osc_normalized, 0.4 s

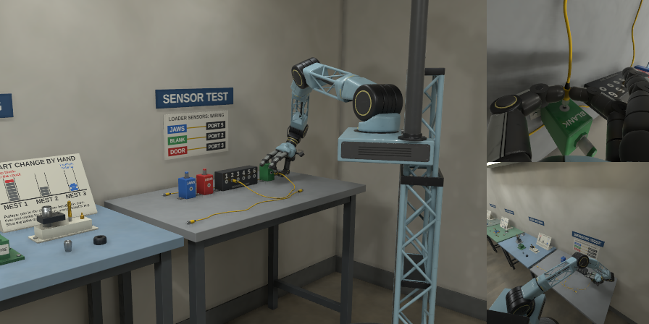R 566 -566 895, 31 54 -78, 33 71 62, 5, tips 0 -17 157, 30 95 176, 0 11 159, -30 94 176. Base. Camera 3 1891 1397, 28 -94 -17, -96 -29 0

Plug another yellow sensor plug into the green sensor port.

[0.054, -0.030, 0.002, 0.000, 0.000, 0.000, 1.00, 0.000, 0.000, 0.000, 0.000, 0.000, 0.000, 0.000, 0.000, 0.000, 0.000, 0.000, 0.000, 0.000, 0.000, 0.000]
